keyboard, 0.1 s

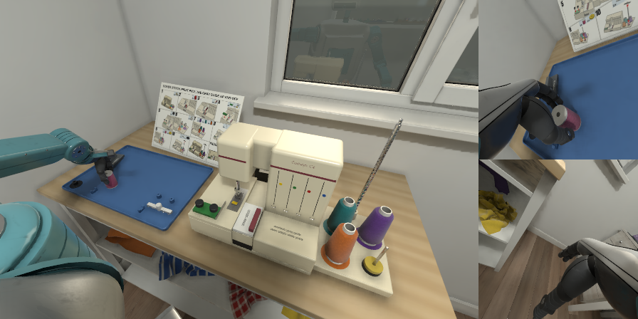R 441 662 -141, 0 100 0, 68 0 74, 96, tips 15 -12 123, 21 106 124, 4 106 125. L -476 484 552, 0 100 0, 38 0 -92, 51, tips 15 -14 124, 24 -80 125, 6 -80 125. Base. Head 43 37. Camera 1340, 0 60 80, 100 0 0

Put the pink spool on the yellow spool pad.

-
